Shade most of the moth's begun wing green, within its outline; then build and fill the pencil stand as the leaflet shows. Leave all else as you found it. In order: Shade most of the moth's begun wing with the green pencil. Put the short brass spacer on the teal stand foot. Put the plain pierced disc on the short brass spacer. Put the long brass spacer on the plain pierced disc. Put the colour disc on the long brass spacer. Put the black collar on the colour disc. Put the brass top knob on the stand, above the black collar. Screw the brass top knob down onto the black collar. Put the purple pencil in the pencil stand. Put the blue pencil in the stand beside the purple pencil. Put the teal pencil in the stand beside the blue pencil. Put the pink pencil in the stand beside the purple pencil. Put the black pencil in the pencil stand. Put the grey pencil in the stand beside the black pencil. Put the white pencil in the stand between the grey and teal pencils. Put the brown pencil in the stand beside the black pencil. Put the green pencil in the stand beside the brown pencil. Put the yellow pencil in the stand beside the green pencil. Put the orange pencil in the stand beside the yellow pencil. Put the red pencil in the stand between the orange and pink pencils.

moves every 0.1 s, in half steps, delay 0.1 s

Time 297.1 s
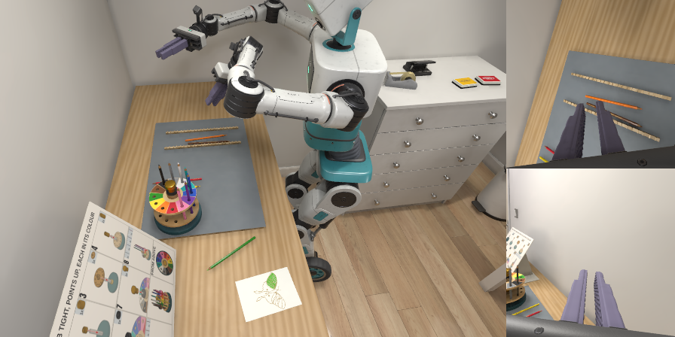C546 R420616503442510419419500559013e524606596 L463656490444582509574545549019e496597408

L505522497475528504500
L507522497477528504500
L507522497477528502500
L505522497477528502500
L505522497477528504500
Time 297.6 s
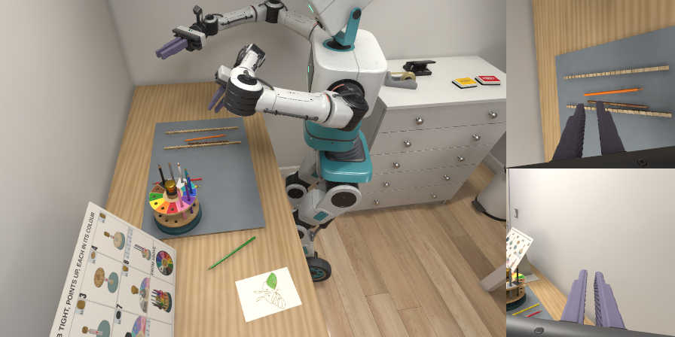C546 R420616503442510419419500559013e524606596 L465662489443582506582555516019e496598410

L505522497477528504500
L505520497475528502500
L507520497475528502500
L507522497477528502500
L505522497478528500500e500492510
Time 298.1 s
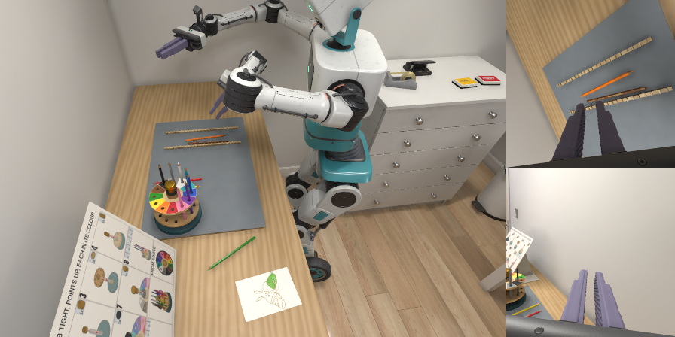C546 R420616503442510419419500559013e524606596 L466668488442581503579558481019e496597413

L505522497476528500500
L505520497475528502500
R500500500 L507522497475528502500
L505522497477528502500
L505522497478528500500
